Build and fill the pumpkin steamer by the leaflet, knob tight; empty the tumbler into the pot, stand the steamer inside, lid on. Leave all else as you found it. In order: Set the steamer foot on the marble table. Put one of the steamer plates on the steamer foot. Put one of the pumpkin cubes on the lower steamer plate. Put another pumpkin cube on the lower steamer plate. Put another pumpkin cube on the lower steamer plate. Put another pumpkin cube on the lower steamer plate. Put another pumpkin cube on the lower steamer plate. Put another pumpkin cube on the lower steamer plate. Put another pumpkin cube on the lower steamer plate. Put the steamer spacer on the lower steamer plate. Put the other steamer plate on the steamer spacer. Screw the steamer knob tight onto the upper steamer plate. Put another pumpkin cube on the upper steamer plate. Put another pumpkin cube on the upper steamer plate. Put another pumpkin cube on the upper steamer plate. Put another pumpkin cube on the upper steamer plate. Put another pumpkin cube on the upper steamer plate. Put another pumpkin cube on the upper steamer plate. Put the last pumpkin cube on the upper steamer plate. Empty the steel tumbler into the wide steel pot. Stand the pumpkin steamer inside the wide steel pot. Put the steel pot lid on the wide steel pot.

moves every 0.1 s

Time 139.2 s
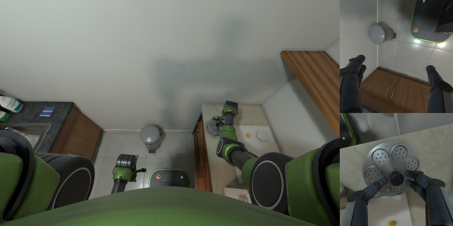C561 R599730351501598520505480598037t500473646i512526647m488527647e569646281 L441717268492596528504528404126t500575645i512426647m488426647e438636187

R502499499499426500500
R502499500499425499500
R502499500500425499500
R502499500500426499500
R502499501500431499500
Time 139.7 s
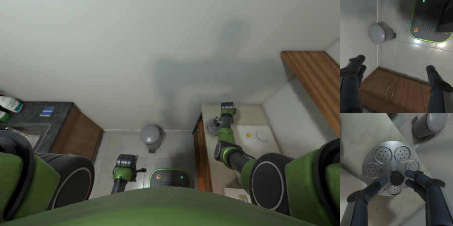C561 R599729352484598512423480561037t500473646i512526647m488527647e566648277 L441717268492596528504528404126t500575645i512426647m488426647e438636187

R501499501500440499500
R501499501500460499500
R500499500501479499500
hold
hold
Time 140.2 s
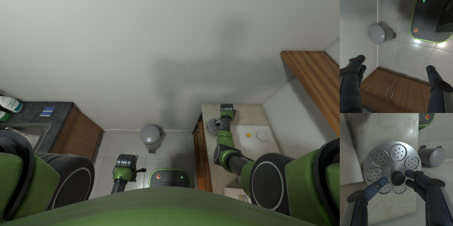C561 R600729352481598500402481501037t500473646i512526647m488527647e565650273 L441717268492596528504528404126t500575645i512426647m488426647e438636187

hold
R500499499500500500500
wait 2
R500500499t500505500i500495500m500494500
hold
R499501499500500501500t500505500i500495500m500494500
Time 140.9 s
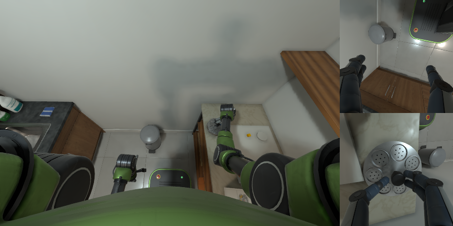C561 R600730352481598500402481501029t500477646i512523647m488522647e565650273 L441717268492596528504528404126t500575645i512426647m488426647e438636187

R499501498500503501500t500505500i500495500m500494500
R499501498500517500500t500505500i500494500m500494500
R500500497500535500500t500506500i500499500m500499500
R499500496500553500500t500505498i500496498m500495498
R499501496500565500500t500515494i500488496m500487495
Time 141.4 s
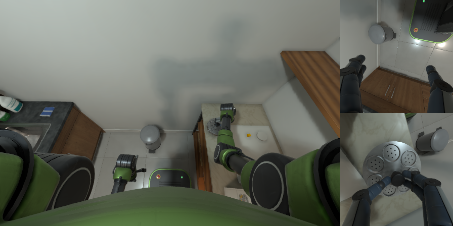C561 R599730352482598509410480539022t500480646i512520647m488520647e565649275 L441717268492596528504528404126t500575645i512426647m488426647e438636187

R498502496499571500500t500523488i500481492m500479491
R497502496499573500500t500525487i500480492m500478491
R496502497499574500500i500480492
R496501497499575500500t500524489
R496501498499575501500
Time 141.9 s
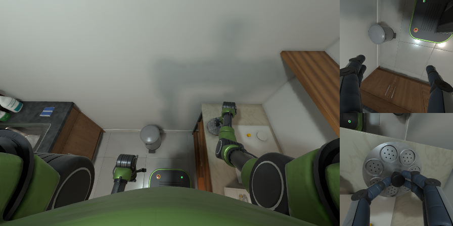C561 R599730351498598520488480597019t500482644i512519646m488519646e568647280 L441717268492596528504528404126t500575645i512426647m488426647e438636187

R496501499499575501500
R496501500500574501500
R496501501500575501500
R497501501500575501500
R498501502500575501500
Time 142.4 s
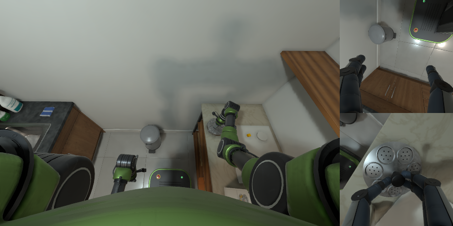C561 R598730352517598511579480558019t500482644i512519646m488519646e570646280 L441717268492596528504528404126t500575645i512426647m488426647e438636187

R498501503501575501500
R499501503501575501500
R500501503501575501500
R500501503501576501500
R501501502501576500500
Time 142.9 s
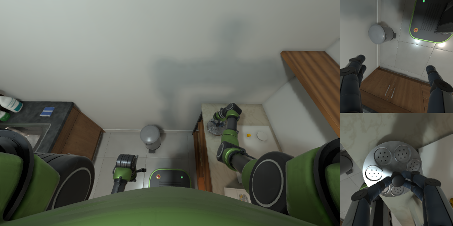C561 R598730353519598493593480470019t500482644i512519646m488519646e569648276 L441717268492596528504528404126t500575645i512426647m488426647e438636187

R502501502502576500500
R503501501502575499500
R503501501502574499500
R503501501502569499500
R503501501502560499500
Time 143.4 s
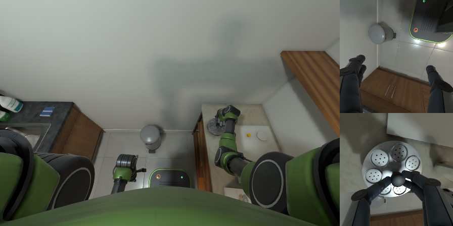C561 R598730353502598480512479403019t500482644i512519646m488519646e566651271 L441717268492596528504528404126t500575645i512426647m488426647e438636187

R502501501502540499500
R501501500501522499500
R500501500501508499500
hold
hold
hold
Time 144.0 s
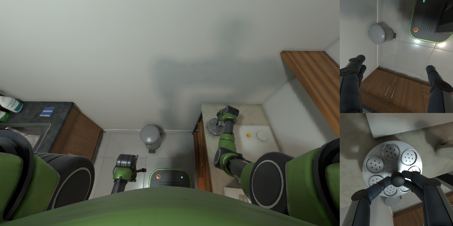C561 R599730353497598481485480403019t500482644i512519646m488519646e565651270 L441717268492596528504528404126t500575645i512426647m488426647e438636187

Rt500512496i500489497m500488497
R500500500t500499500i500499500m500499500
Rt500499500i500501500m500501500
R500499500t500498500i500502500m500503500
Rt500497500i500503500m500503500
R500498500500497500500t500494500i500505500m500505500
R499498500500483500500i500505500
R498498499500465500500t500496501i500503500
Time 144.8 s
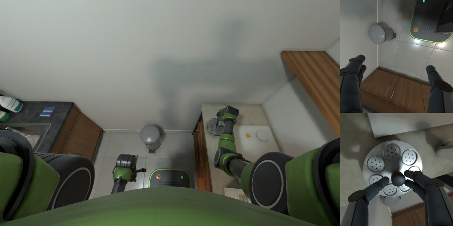C561 R598730353497598481487480403031t500476645i512524647m488524647e565651270 L441717268492596528504528404126t500575645i512426647m488426647e438636187

R497498498500447500500t500497501
R496498498501435500500
R496498498501429500500
R497498498501426501500
R497498498501426501500
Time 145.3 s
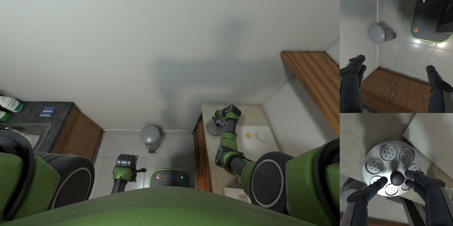C561 R598730352514598485567480429036t500473646i512526647m488526647e567650272 L441717268492596528504528404126t500575645i512426647m488426647e438636187

R498498497500426501500
R498498497500426501500
R499499496500425501500
R500499496499425501500
R500499496499425501500
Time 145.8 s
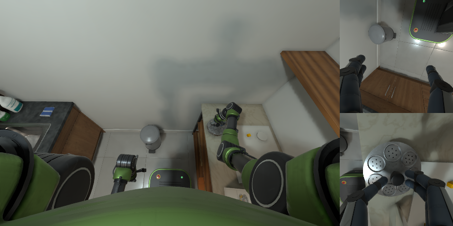C561 R598730352520598505595480524036t500473646i512526647m488526647e569648277 L441717268492596528504528404126t500575645i512426647m488426647e438636187

R501499496499426501500
R501499497499426500500
R501499497499426500500
R502499497499426500500
R503499498499426500500
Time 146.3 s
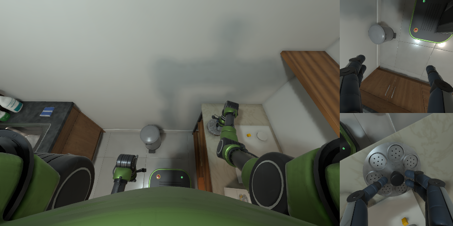C561 R598730351505598519526480594036t500473646i512526647m488526647e569646280 L441717268492596528504528404126t500575645i512426647m488426647e438636187

R503499499499425500500
R502499499499425500500
R502499500500425500500
R502499500500425499500
R502499501500426499500
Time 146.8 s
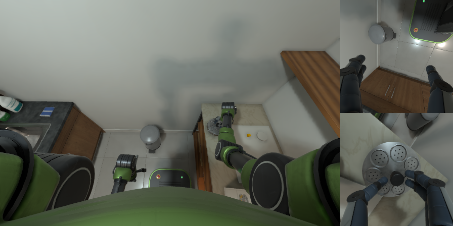C561 R599730351485598514431480569036t500473646i512526647m488526647e566648278 L441717268492596528504528404126t500575645i512426647m488426647e438636187

R501499501500432499500
R501499501500441499500
R501499500500460499500
hold
hold
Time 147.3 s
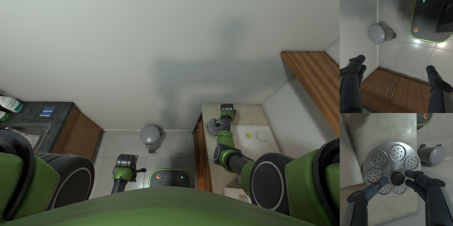C561 R600729352480598500402480504036t500473646i512526647m488526647e565650274 L441717268492596528504528404126t500575645i512426647m488426647e438636187

hold
hold
hold
R499500500501500500500t500505500i500495500m500494500
hold
R499501500t500505500i500495500
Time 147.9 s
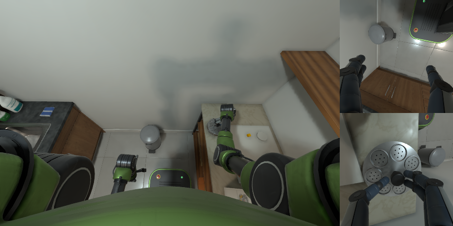C561 R599730352481598501402481502028t500477646i512523647m488522647e565650273 L441717268492596528504528404126t500575645i512426647m488426647e438636187

R500501499501503500500t500505500i500495500m500494500
R500501498500517500500t500505500i500495500m500494500
R500500497500535500500t500505500i500499500m500498500
R499500497500553500500t500505498i500496499m500495498
R498501496500564500500t500514494i500489496m500487495
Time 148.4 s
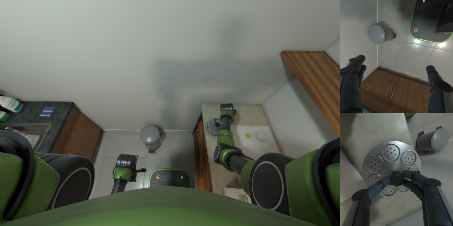C561 R599730352482598509411480540022t500480646i512520647m488519647e565649275 L441717268492596528504528404126t500575645i512426647m488426647e438636187

R497502496500571500500t500523489i500481493m500480492
R497502496499573500500t500525487i500480492m500479491
R497502497499574500500
R496501498499574500500t500524489
R496501499499575500500
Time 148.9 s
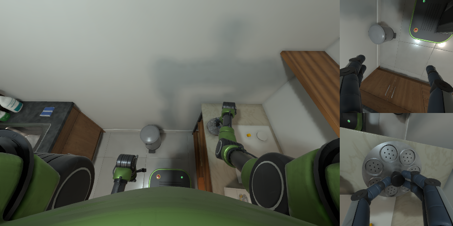C561 R599730351499598520489480597019t500482644i512519646m488518646e568647280 L441717268492596528504528404126t500575645i512426647m488426647e438636187

R496501499499575501500
R496501500499575501500
R496501501500575501500
R497501502500575501500
R497501503501575501500
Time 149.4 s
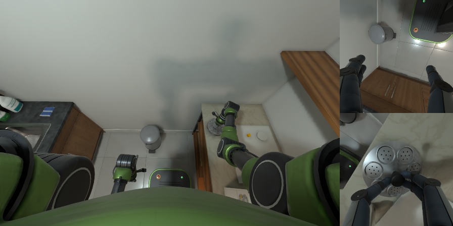C561 R598731352517598510579480558019t500482644i512519646m488518646e570646280 L441717268492596528504528404126t500575645i512426647m488426647e438636187

R498501503501575501500
R499501504501575501500
R499501504501575501500
R500501504501575501500
R501501503502575500500
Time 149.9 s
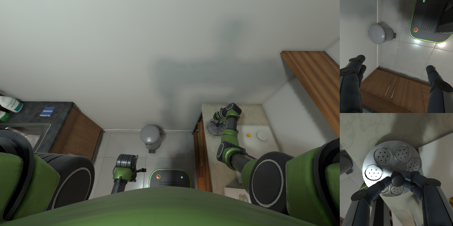C561 R597731352518598490589480460019t500482644i512519646m488518646e569648276 L441717268492596528504528404126t500575645i512426647m488426647e438636187

R502501503502575500500
R503501502502575500500
R503501502502574500500
R503501501502569499500
R503501501502560499500
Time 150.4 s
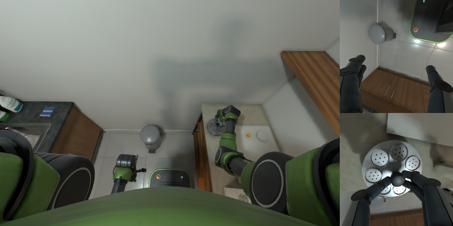C561 R598731353501598480512480403019t500482644i512519646m488518646e566651271 L441717268492596528504528404126t500575645i512426647m488426647e438636187

R502501501502541499500
hold
hold
hold
hold
hold
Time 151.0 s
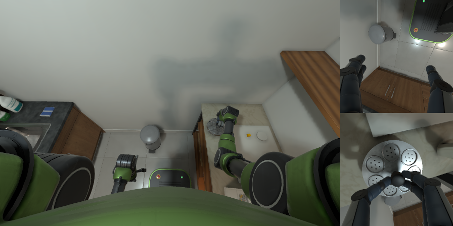C561 R598731353496598481485481403019t500482644i512519646m488518646e565651270 L441717268492596528504528404126t500575645i512426647m488426647e438636187

Rt500512496i500490497m500489497
R501500500t500499500i500499500m500499500
Rt500499500i500501500m500501500
R501499500t500498500i500502500m500502500
Rt500497500i500503500m500503500
R500498500500497499500t500494500i500505500m500506500
R499498500500483499500i500505500m500506500
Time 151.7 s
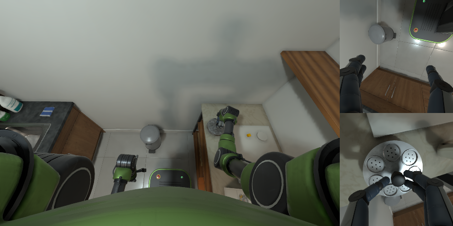C561 R598730353497598481487481403031t500476645i512524646m488524647e565651269 L441717268492596528504528404126t500575645i512426647m488426647e438636187

R497498499500465500500t500496501
R497498499500447500500i500501500m500502500
R496498499500436500500t500498501
R496498499500429500500
R496498499501427501500
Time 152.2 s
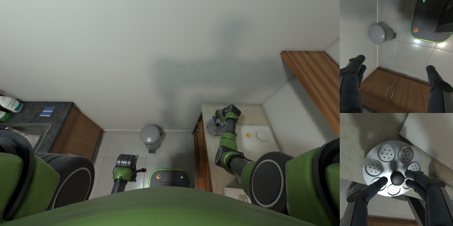C561 R598730353510598482551480416037t500473646i512527646m488527647e567650271 L441717268492596528504528404126t500575645i512426647m488426647e438636187

R497499498500426501500
R498498497500426502500
R498498497500425501500
R499499496500425501500
R500499496500426501500
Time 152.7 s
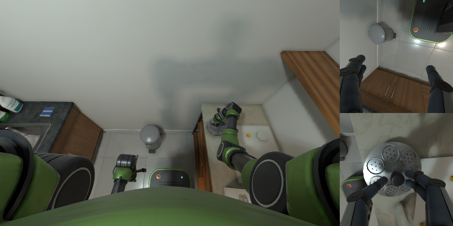C561 R597730352520598502597480513037t500472646i512526646m488527647e569648277 L441717268492596528504528404126t500575645i512426647m488426647e438636187

R500499496499426501500
R501499497499426501500
R501499496499426500500
R501499497499426500500
R502499497499426500500
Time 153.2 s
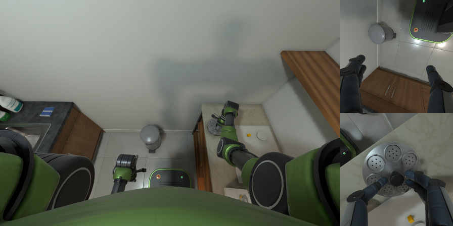C561 R598730351508598518537480591037t500472646i512526646m488527647e569646280 L441717268492596528504528404126t500575645i512426647m488426647e438636187

R502499498499426500500
R503499498499426500500
R503499499499426500500
R503499500499425499500
R502499500500425499500
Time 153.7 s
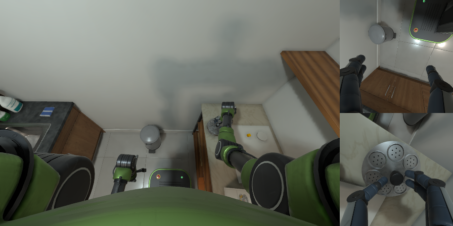C561 R599730352488598516439480577037t500472646i512526646m488527647e567647279 L441717268492596528504528404126t500575645i512426647m488426647e438636187

R501499501500426499500
R501499501500432499500
R501499501500441499500
R501499500500460499500
hold
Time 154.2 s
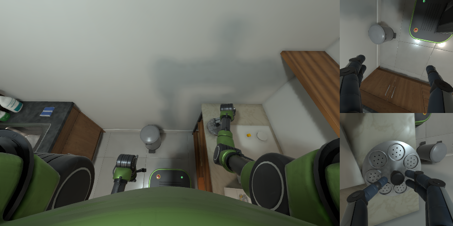C561 R599730352481598502402481510037t500472646i512526646m488527647e565650274 L441717268492596528504528404126t500575645i512426647m488426647e438636187

hold
hold
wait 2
R499500499t500505500i500495500m500494500
R500501499
Rt500505500m500494500
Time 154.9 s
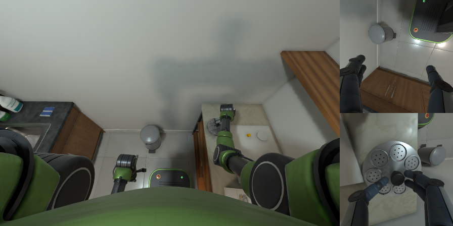C561 R599730352481598501402481504030t500476646i512523646m488523647e565650273 L441717268492596528504528404126t500575645i512426647m488426647e438636187

R500501499500502500500t500505500i500495500m500494500
R499500498500517500500t500505500i500495500m500494500
R499500497500534500500t500505500i500501500m500499500
R499500496500553500500t500505498i500497499m500495498
R498501496500564500500t500515494i500490497m500488496
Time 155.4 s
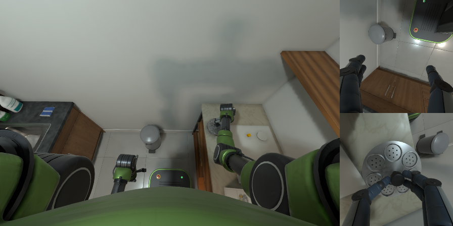C561 R599730352482598506405481525023t500480646i512521647m488520647e565649275 L441717268492596528504528404126t500575645i512426647m488426647e438636187

R498502496500571500500t500523489i500481493m500480492
R497502497500573500500t500525487i500480492m500479491
R497502497500574500500i500480492m500479491
R496501498499574500500
R496501499499574501500t500524489
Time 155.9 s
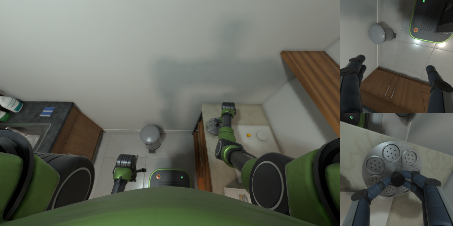C561 R599731351497598520480480596019t500482644i512519646m488518646e568647280 L441717268492596528504528404126t500575645i512426647m488426647e438636187

R496501500499574501500
R496501501500574501500
R496501502500575501500
R497501502500575501500
R497501503500575501500
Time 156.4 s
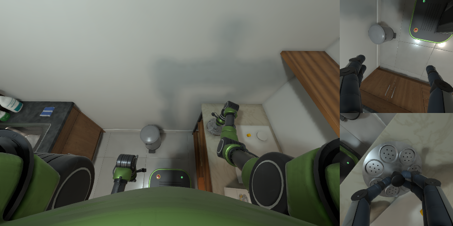C561 R598731352516598512573480565019t500482644i512519646m488518646e570646281 L441717268492596528504528404126t500575645i512426647m488426647e438636187

R498501504501575501500
R499501504501575501500
R500501504502575501500
R501501504501575500500
R502501504501575500500
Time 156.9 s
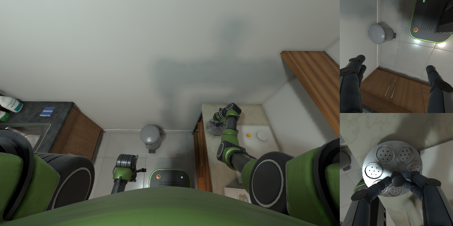C561 R597731352519598494596480479019t500482644i512519646m488518646e569648276 L441717268492596528504528404126t500575645i512426647m488426647e438636187

R502501503501575500500
R503501503502575499500
R503501502502574499500
R504501501502568499500
R503501501502559499500
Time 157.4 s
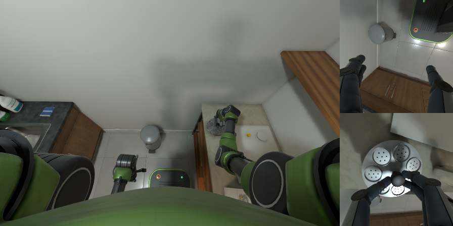C561 R598731353504598480529479407019t500482644i512519646m488518646e566650271 L441717268492596528504528404126t500575645i512426647m488426647e438636187

R502501501502540499500
hold
R501501500501508499500
hold
hold
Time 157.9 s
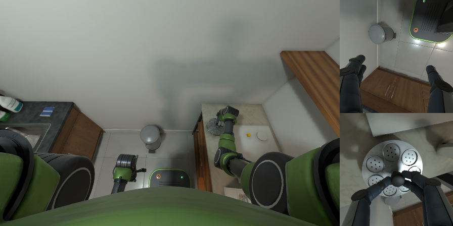C561 R598731353496598481485480403019t500482644i512519646m488518646e565651270 L441717268492596528504528404126t500575645i512426647m488426647e438636187

hold
Rt500512496i500489497m500489497
R501500500t500499500i500499500m500499500
R501499500t500499500i500501500m500501500
Rt500498500i500502500m500502500
R500499500t500497500i500503500m500503500
R500498500500497499500t500494500i500505500m500506500
R499498500500483499500t500494501i500506500m500506500
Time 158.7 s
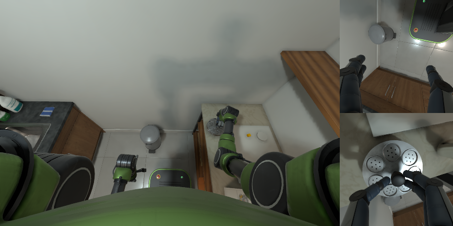C561 R598731353496598481486480403028t500477645i512523646m488523647e565651270 L441717268492596528504528404126t500575645i512426647m488426647e438636187

R498498500500466500500i500504500
R497498499500448500500i500501500m500502500
R496498499501436500500t500499500
R496498499501429501500t500499500
R496498498501426501500
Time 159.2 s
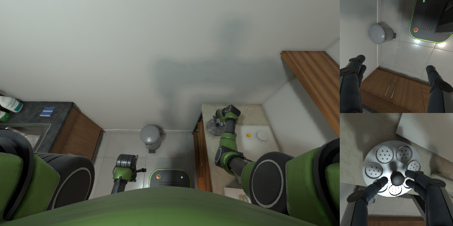C561 R597730353510598482550480416036t500473645i512527646m488527647e567650271 L441717268492596528504528404126t500575645i512426647m488426647e438636187

R497498498500426501500
R497498497500426501500
R498499497500426501500
R498499496500426501500
R500499496500426501500
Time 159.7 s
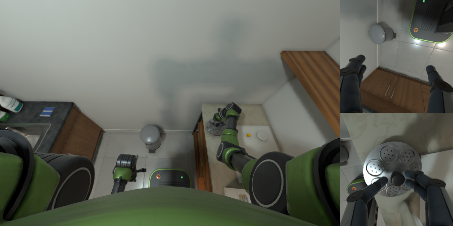C561 R597730352520598500598480502036t500473645i512527646m488527647e569648277 L441717268492596528504528404126t500575645i512426647m488426647e438636187

R500499496499426501500
R501499496499426501500
R501499496499426500500
R502499497499426500500
R502499498499427500500
